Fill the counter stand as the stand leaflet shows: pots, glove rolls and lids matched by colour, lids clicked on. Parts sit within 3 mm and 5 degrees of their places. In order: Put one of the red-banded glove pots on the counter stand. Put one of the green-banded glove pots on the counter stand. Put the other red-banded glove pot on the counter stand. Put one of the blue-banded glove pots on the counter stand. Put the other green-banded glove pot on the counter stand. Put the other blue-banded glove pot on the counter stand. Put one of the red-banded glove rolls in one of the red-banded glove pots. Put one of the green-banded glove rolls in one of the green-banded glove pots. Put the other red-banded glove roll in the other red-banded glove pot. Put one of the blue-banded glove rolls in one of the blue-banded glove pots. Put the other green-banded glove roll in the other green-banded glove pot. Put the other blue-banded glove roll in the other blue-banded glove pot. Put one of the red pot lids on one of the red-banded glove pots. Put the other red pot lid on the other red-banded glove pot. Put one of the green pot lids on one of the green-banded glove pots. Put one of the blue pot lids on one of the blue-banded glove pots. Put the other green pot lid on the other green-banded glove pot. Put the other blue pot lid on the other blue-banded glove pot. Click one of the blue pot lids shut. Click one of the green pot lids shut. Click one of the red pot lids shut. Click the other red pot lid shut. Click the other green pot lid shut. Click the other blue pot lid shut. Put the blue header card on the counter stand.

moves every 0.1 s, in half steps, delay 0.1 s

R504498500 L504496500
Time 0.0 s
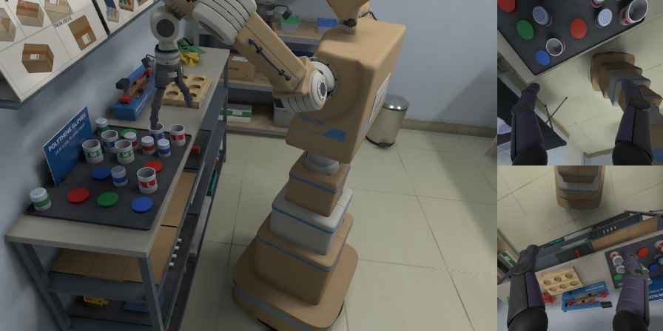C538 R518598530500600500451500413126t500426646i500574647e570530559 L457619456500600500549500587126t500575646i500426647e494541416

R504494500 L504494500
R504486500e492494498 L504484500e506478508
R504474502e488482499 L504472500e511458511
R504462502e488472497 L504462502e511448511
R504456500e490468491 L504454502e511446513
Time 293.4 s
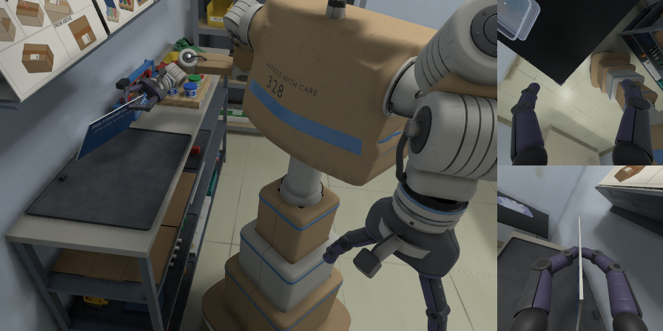C538 R421626478458502409421450536000t500493645i500506643e507618543 L548594309500600500436500577126t500575646i500426647e596509337

R532488498499496510500t500523486i500475486e522492505
R516492499t500518490i500483492e510494507
Rt500512494i500491497
R502498500
hold
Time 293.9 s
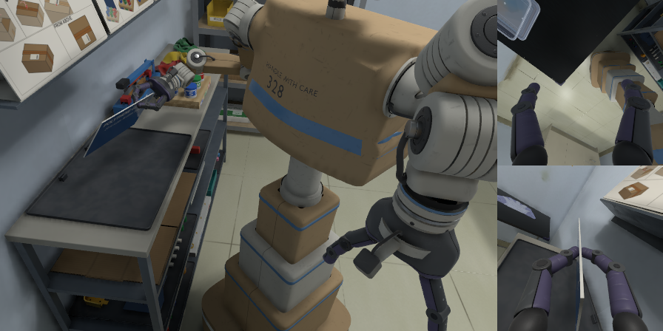C538 R428624477460499408424445534000t500492645i500506644e512617543 L548594309500600500436500577126t500575646i500426647e596509338

hold
hold
hold
hold
B499499500
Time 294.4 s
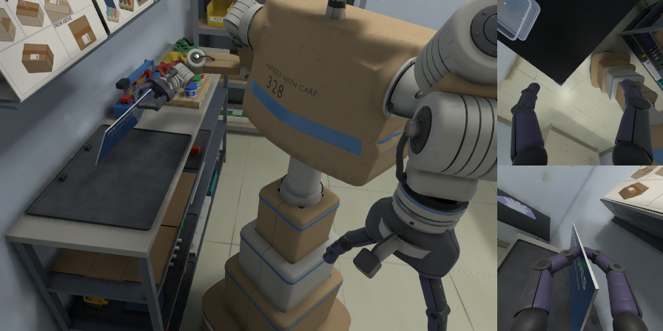C538 R428624477460499408424445534000t500493645i500507645e512617543 L548594309500600500436500577126t500575646i500426647e596509338

B496497500
B493493500
B489489500
B485485500
B481481499
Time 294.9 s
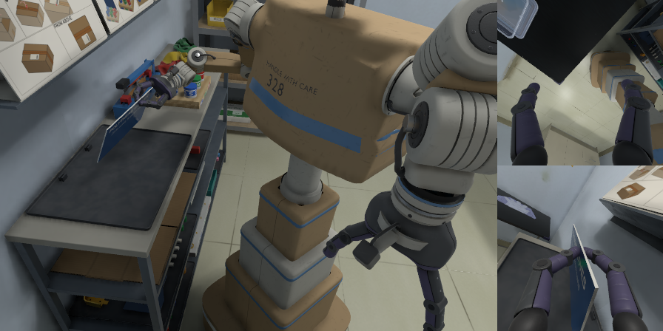C538 R428624481460499408424445534000t500493645i500507645e513617547 L549594313500600501436500577126t500575646i500426647e597509342

B478478499
B474475500
Rt500514493i500484493 B470472500
Rt500513493i500486494 B468469499
Rt500516492i500482492 B466466499
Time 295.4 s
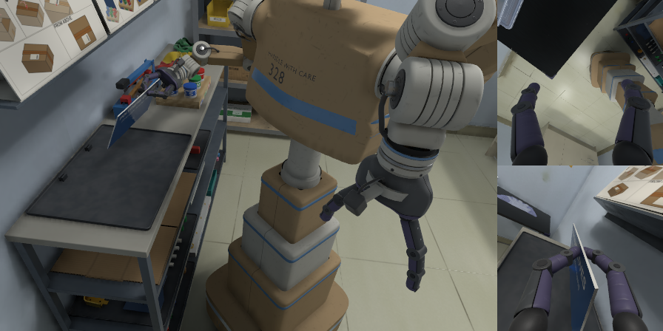C538 R431624502460499408424445534000t500493645i500507645e516617571 L551594334500600500436500577126t500575646i500426647e599509365

Rt500518490i500479489 B464465499
Rt500520488i500475486 B461462499
Rt500517490i500478489 B460461499
Rt500516491i500480490 B458459499
Rt500512494i500486494 B458459499
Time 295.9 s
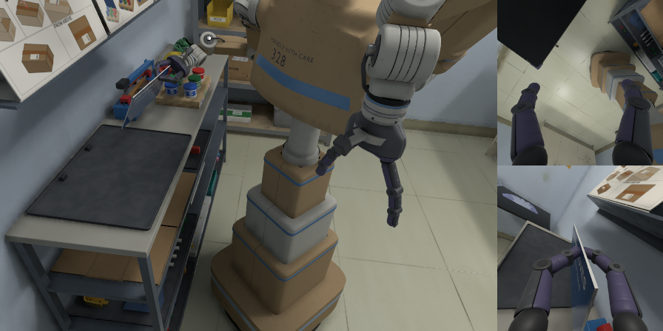C538 R434624529460499409424445534000t500494645i500507645e519617595 L553594360500600500437500577126t500575646i500426647e601509389

Rt500515492i500482491 B456457499
Rt500517490i500478489 B456457499
Rt500520488i500475486 B457458499
Rt500522486i500472483 B458459500
Rt500524485i500469480 B457458500
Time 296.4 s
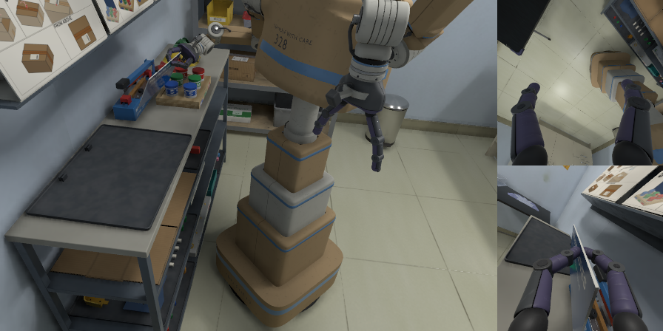C538 R437624563459499409424445535000t500494645i500507645e523617628 L556594394500600500437500578126t500575646i500426647e605509421

B459461499
Rt500519489i500475486 B460462499
Rt500513493i500484492 B463463499
Rt500510495i500488495 B466466499
B467468499
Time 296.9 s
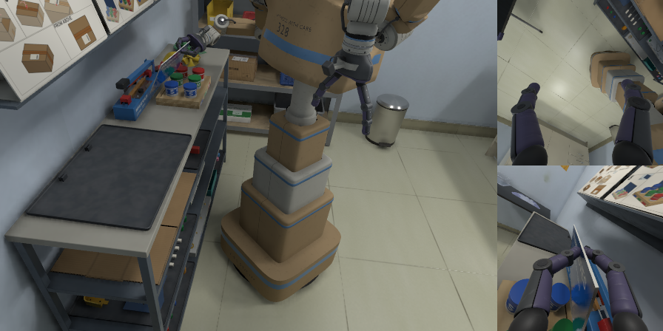C538 R441624595459499409424445535000t500494645i500507645e526617659 L560594425500600500437500578126t500575646i500426647e608509452

Rt500513493i500483492 B470471499
R504496498500500502500t500516491i500479489 B472473500
Rt500518489i500476486 B476476500
Rt500520488i500472484 B480480499
Rt500522486i500470481 B483484500
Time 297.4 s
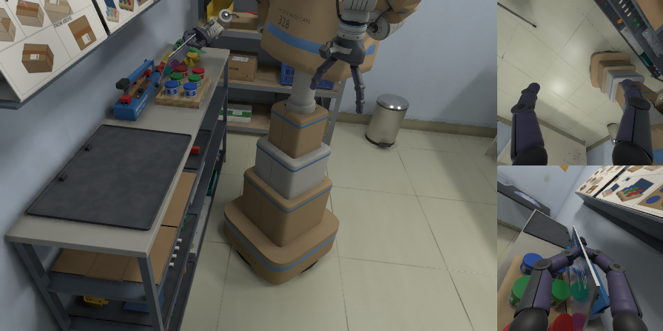C538 R444624617459498409424445535000t500494645i500508645e529617681 L562594447500600500437500578126t500575646i500426647e610509475

Rt500517490i500477487 B487487500
Rt500511494i500485493 B491491500
Rt500510495i500487495 B495495500
hold
hold
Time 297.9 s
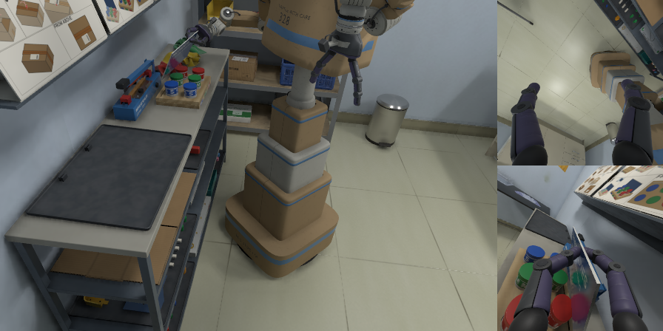C538 R445624626459498409424445535000t500494645i500508645e531617690 L563594456500600500437500578126t500575646i500426647e611509484

R494500498498496500500t500512494i500484493
R484502497496490500500t500514492i500480490
R474504497496486500500t500517490i500477487
R466506496494482500500t500519489i500474485
R456508492492476498500t500521487i500471482
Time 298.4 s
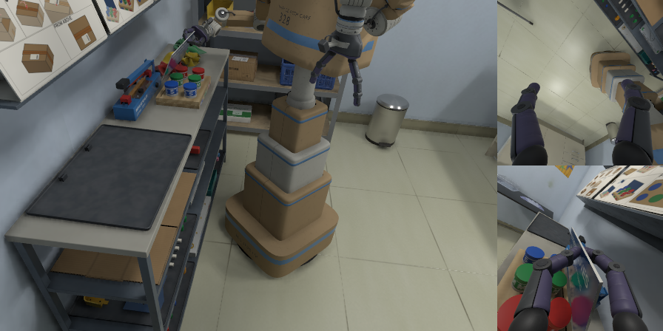C538 R442625625465496406422446531000t500494644i500508645e523616692 L563594456500600500437500578126t500575646i500426647e611509484

R450508489492474496500t500519489i500474485
R456512496495484488500t500521487i500471482
R464516500499494478500t500523486i500468479
R472516499500500470500t500521488i500471482
R474516499500502468500t500522487i500469481
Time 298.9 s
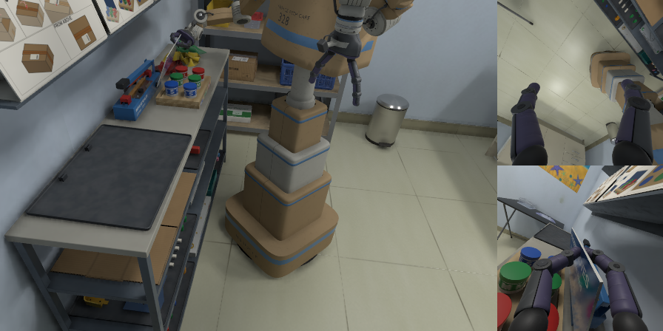C538 R430629623480493402413456521000t500494644i500508645e498610692 L563594456500600500437500578126t500575646i500426647e612509484

R482510499501502472500t500522486i500468479
R488504499501502476500t500520488i500471482
R494500500499502482500t500519489i500472483
R496498502499502486500t500513493i500480490
R498498502501500490500t500509496i500487494
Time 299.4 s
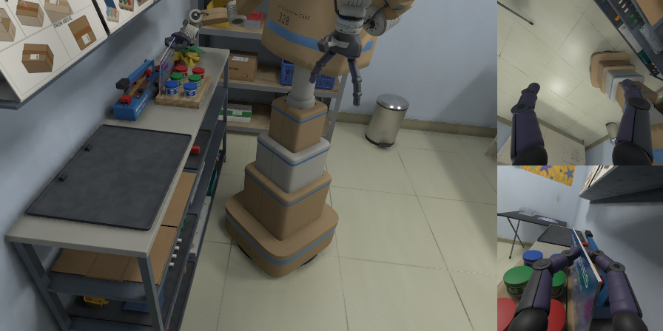C538 R424633623478498403404480522000t500494644i500508645e493610690 L563594456500600500437500578126t500575646i500426647e612509484

R500498500
R502496498500500498500
hold
hold
hold
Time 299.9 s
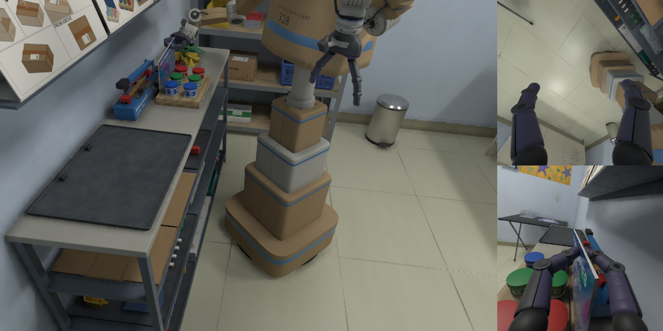C538 R424633623478499402404484522000t500494645i500508645e492610690 L563594456500600500437500578126t500575646i500426647e612509484

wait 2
R506500502494498498500
R508504504490498493500
R506508504492498496500
R504510502
R500506500
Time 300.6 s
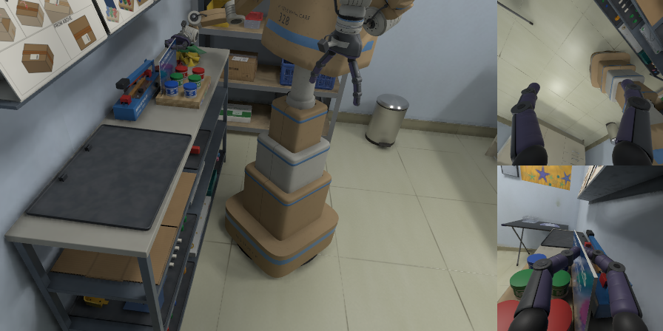C538 R424635624479494402403488521000t500494645i500508645e490609689 L563594456500600500437500578126t500575646i500426647e612509484

R498502500
R496500500
R498498500
R502498500
R506498500
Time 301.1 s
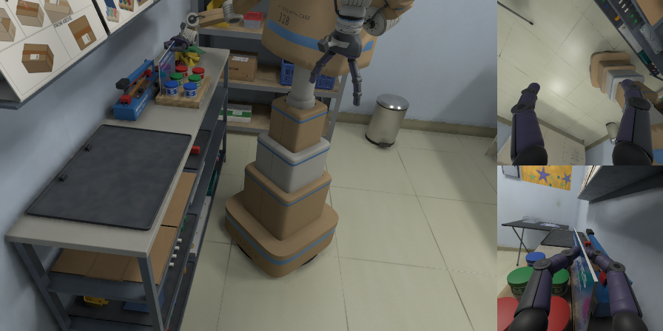C538 R423636624479494402403488521000t500494645i500508645e488609688 L563594456500600500437500578126t500575646i500426647e612509484

R508498500
hold
hold
hold
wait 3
R502494492
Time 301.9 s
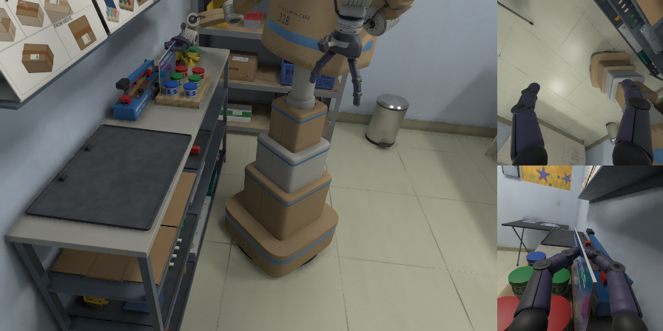C538 R424636624479495402403488521000t500494645i500508645e489609688 L563594456500600500437500578126t500575646i500426647e612509484

R503490488498500500500
R502482494
R502476504i500486493
R502482506
hold
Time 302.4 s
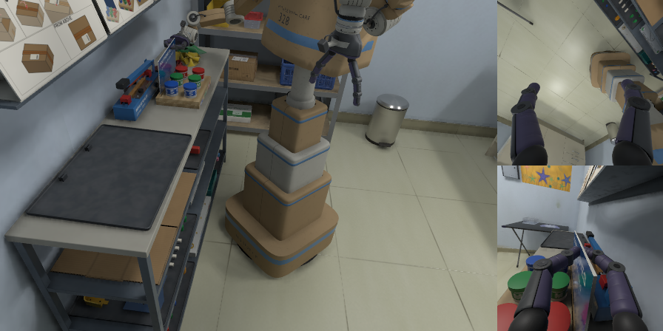C538 R424633623479494402403489521000t500494645i500508645e490610689 L563594456500600500437500578126t500575646i500426647e612509484

R502496500
hold
hold
hold
hold
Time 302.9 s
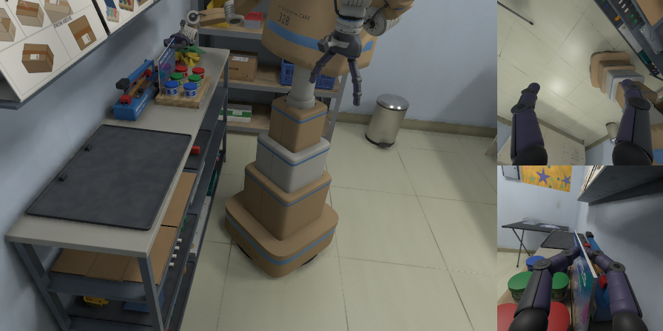C538 R423633623479494402403489521000t500494645i500508645e490609689 L563594456500600500437500578126t500575646i500426647e612509484

hold
hold
R502500500500498498500
R502502498
R504508498500498498500
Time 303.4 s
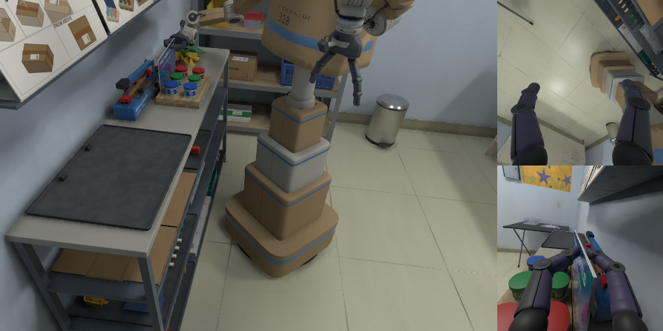C538 R423633623480494402403489521000t500494645i500508645e489609688 L563594456500600500437500578126t500575646i500426647e612509484

R504512500
R506506500
R508500498
R510498499
R508496500
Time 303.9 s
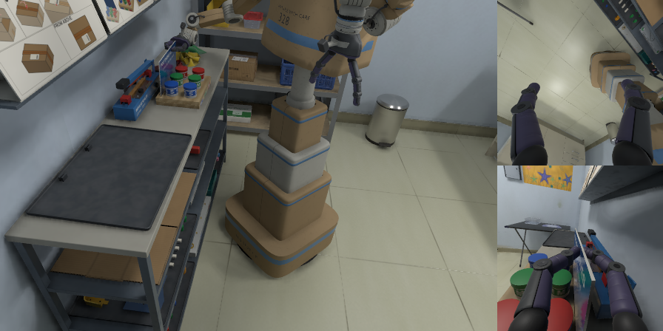C538 R424636623481494402403490520000t500493645i500508645e488609688 L563594456500600500437500578126t500575646i500426647e612509484

R508496498
R508498498
R502500500
R496498502
hold
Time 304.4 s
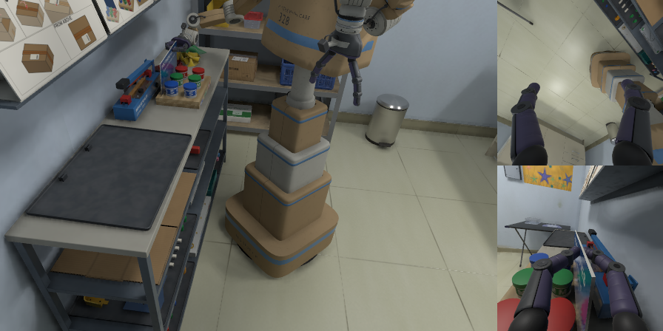C538 R425636623481494402402490520000t500493645i500508645e489609688 L563594456500600500437500578126t500575646i500426647e612509484

R500496500
hold
hold
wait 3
R500498492498498500500
R499500484496498500500
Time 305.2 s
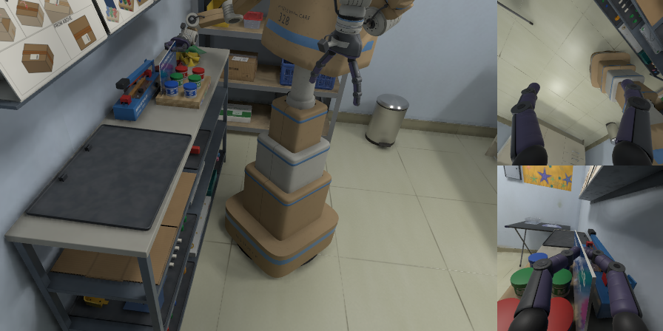C538 R424636622481494402402491519000t500493645i500508645e487609687 L563594456500600500437500578126t500575646i500426647e612509484

R499500484
R503500488
R502502494
R498504500498500498500
R500506504496500498500
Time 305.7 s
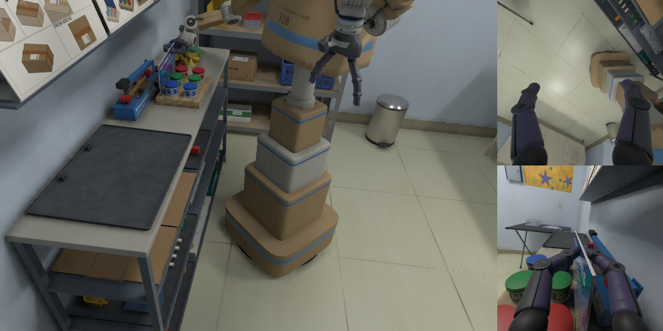C538 R423638620481492402402492519000t500493645i500508645e486610685 L563594456500600500437500578126t500575646i500426647e612509484

R506506506496500500500
R504504506494500500500
R502504506
R502502504498500500500
R502498500
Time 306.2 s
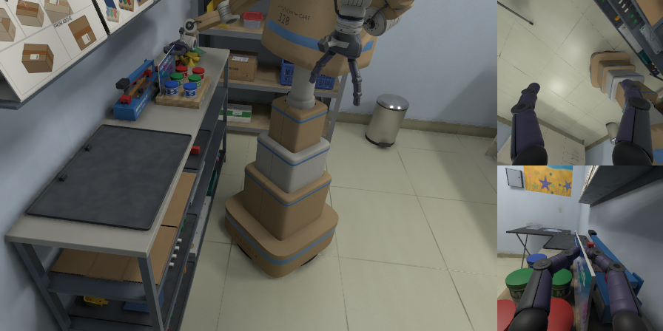C538 R423640622481489402402493519000t500493645i500508645e483609684 L563594456500600500437500578126t500575646i500426647e612509484

hold
hold
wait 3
R500500504498500496500
R498504508496500494500t500509495i500485492
R500506506496500496500
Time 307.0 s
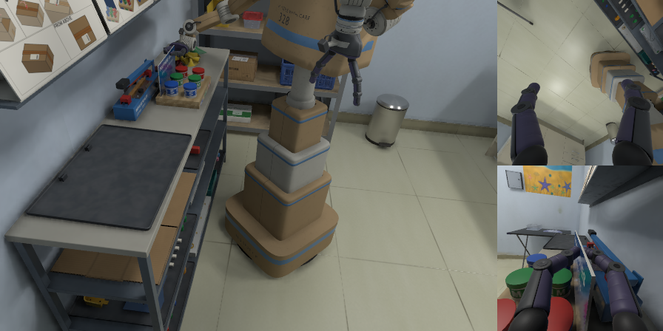C538 R423641622481488403402496519000t500493645i500508645e482608684 L563594456500600500437500578126t500575646i500426647e612509484

R502504502
R504502500
Rt500511495i500484492
R502500500t500514493i500480489
Rt500516492i500477487
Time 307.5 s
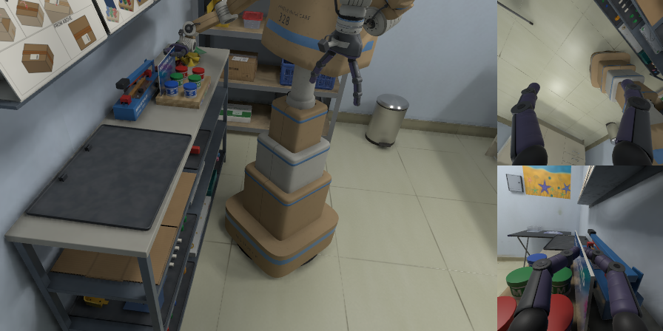C538 R423641623481487403402497519000t500493645i500507645e481608683 L563594456500600500437500578126t500575646i500426647e612509484

Rt500518490i500473484
Rt500515492i500478487
R504498500t500505498i500492497
Rt500499500i500501500
Rt500496500i500503500
Rt500496500i500504500
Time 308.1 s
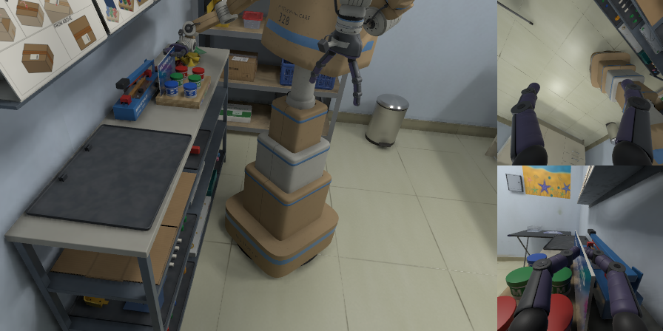C538 R422641623481487403402497519000t500492645i500509646e481608683 L563594456500600500437500578126t500575646i500426647e612509484

Rt500497500
R502492500t500497500
R502482500t500497501i500502501
R504470500t500497501i500502501
R508462498t500497501i500502501
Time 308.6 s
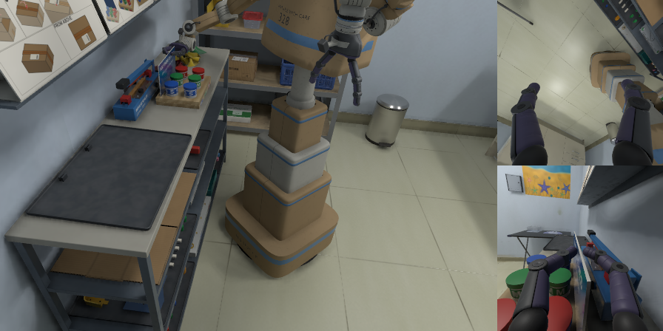C538 R422640623481487403402497520009t500487645i500512646e482608683 L563594456500600500437500578126t500575646i500426647e612509484

R514458497t500493500i500507500
R536462496t500488500i500513500
R560470495t500489500
R578478494
R587484493e594530509
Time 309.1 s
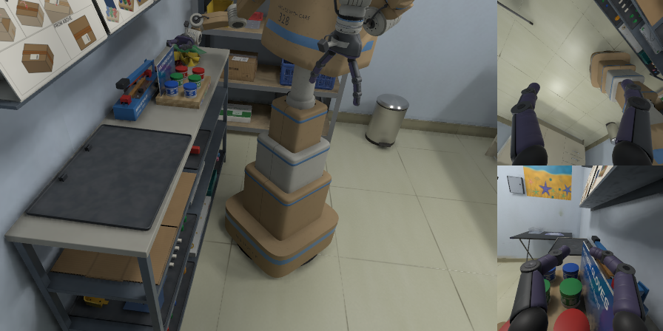C538 R432631622481488403402497520033t500475646i500524646e494614687 L563594456500600500437500578126t500575646i500426647e612509484

R578490494e581514512
R566492494
R538496496
R514496499
hold
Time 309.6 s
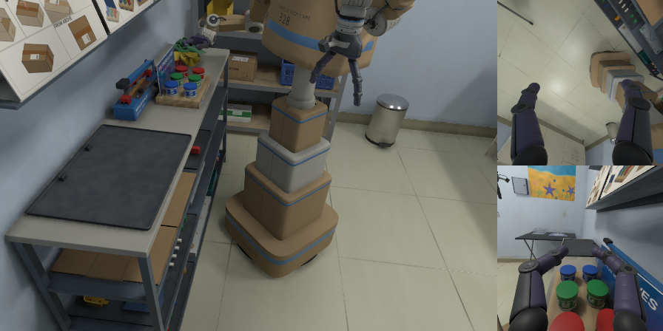C538 R447630620481488403402497520036t500473646i500526646e514619689 L563594456500600500437500578126t500575646i500426647e611509484

hold
hold
R502498500
hold
hold
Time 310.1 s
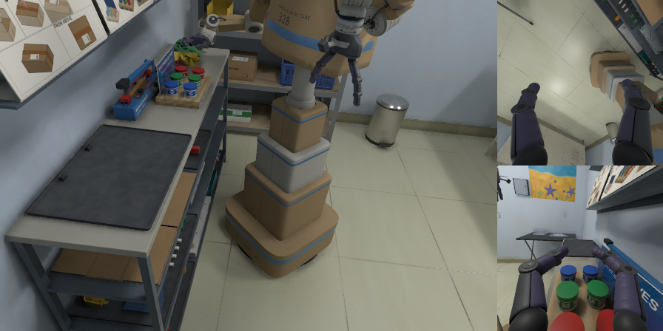C538 R447630620481487403402497520036t500473646i500526646e514618689 L563594456500600500437500578126t500575646i500426647e612509484

hold
hold
hold
hold
hold
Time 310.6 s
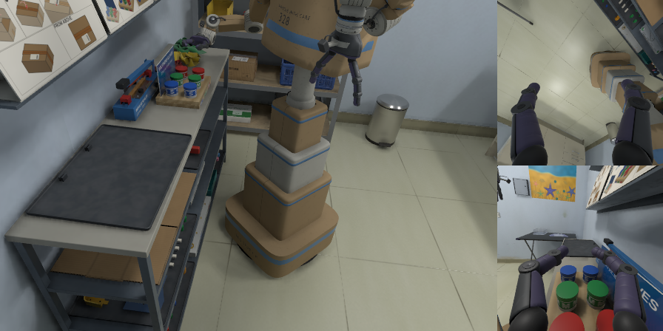C538 R447630620481487403402497520036t500473646i500526646e514618689 L563594456500600500437500578126t500575646i500426647e612509484

done
